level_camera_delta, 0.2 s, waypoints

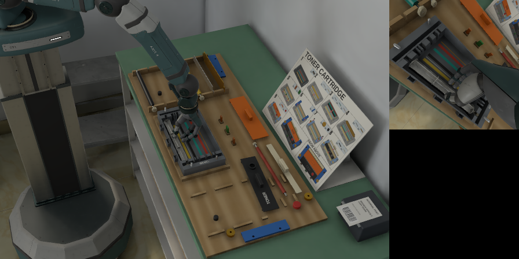R -56 1323 1288, -54 81 -21, 77 58 26, 21, tips 15 29 124, 24 65 125, 7 65 125. Base. Camera 1386, 0 71 71, 100 0 0

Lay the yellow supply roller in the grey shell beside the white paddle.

R507477519499500496504t500498500i500502500m500502500 B500500500
